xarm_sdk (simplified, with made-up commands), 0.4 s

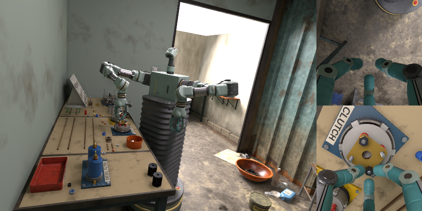R 445 -104 100, 0 0 -100, 88 -48 0, 17, tips 0 -16 146, 14 8 146, -15 8 146. L 352 312 127, 1 0 -100, -95 -32 0, 24, tips 0 20 147, 17 -10 147, -17 -10 147. Base. Camera 1381 847 550, -80 -55 -24, -58 80 13
right.set_servo_cartesian([445.1, -103.9, 99.5, 179.9, 0.1, 61.1])
right.set_gripper_position(102)
right.move_thumb(0.0, -16.2, 146.0)
right.move_index(14.2, 8.1, 146.1)
right.move_middle(-14.8, 8.2, 146.4)
left.set_servo_cartesian([352.3, 311.7, 126.6, -179.8, -0.3, -71.1])
left.set_gripper_position(143)
left.move_thumb(0.0, 19.7, 146.9)
left.move_index(17.3, -10.4, 147.2)
left.move_middle(-17.2, -10.1, 146.9)
base.move(0.0, 0.0, 0.0)

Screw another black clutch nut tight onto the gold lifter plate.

right.set_servo_cartesian([445.5, -103.7, 96.8, 180.1, 0.2, 94.1])
right.set_gripper_position(100)
right.move_thumb(0.0, -15.8, 146.0)
right.move_index(14.3, 8.2, 146.1)
right.move_middle(-14.6, 8.2, 146.4)
left.set_servo_cartesian([352.4, 311.6, 126.6, -179.8, -0.2, -71.1])
left.set_gripper_position(145)
left.move_thumb(0.0, 19.8, 147.1)
left.move_index(17.3, -10.5, 147.2)
left.move_middle(-17.2, -10.2, 146.9)
base.move(0.0, 0.2, 0.0)
